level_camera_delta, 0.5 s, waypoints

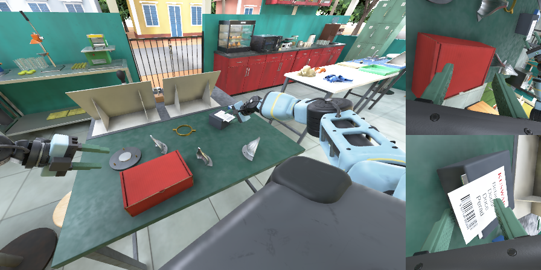R 165 469 711, -51 70 50, -49 -72 50, 56. L -340 354 291, 59 66 46, 55 -75 38, 56. Base. Head -33 41. Camera 1390, 0 65 76, 100 0 0

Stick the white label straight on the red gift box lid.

R503473497500500500444 L500500500 B500500500
